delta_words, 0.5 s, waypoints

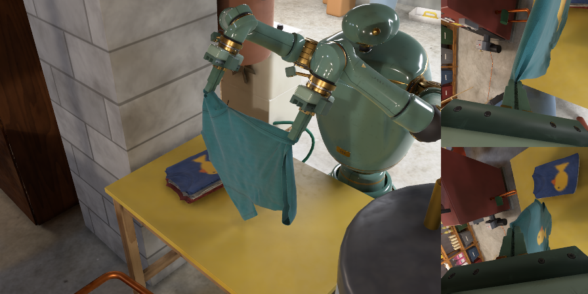R -51 645 1217, -45 86 -26, 62 50 60, 3. L 161 647 962, -44 86 -26, 63 50 59, 4. Base. Camera 1098, -2 58 82, 100 3 0

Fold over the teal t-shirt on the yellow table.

R left 48 up 19 near 21 tipnear 3 cw 1 tipleft 4 close 3 L left 50 up 18 near 22 tipnear 3 tipleft 5 close 4
